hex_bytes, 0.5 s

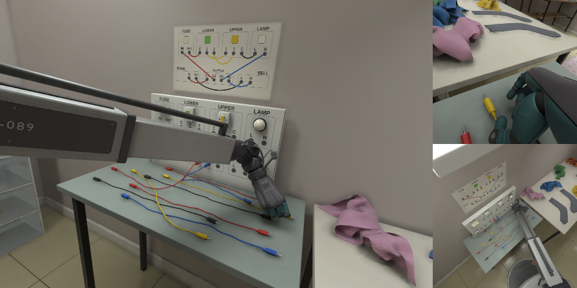R 244 390 563, 43 88 19, 26 8 -96, 15, tips 17 24 104, 17 72 105, 6 36 87, -8 32 78, -18 32 71. Base. Camera 1191, 2 29 96, 100 -8 0

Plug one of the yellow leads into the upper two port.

89482D97A7E4805832D6D800800800800800800800800800800800800800800800800800800
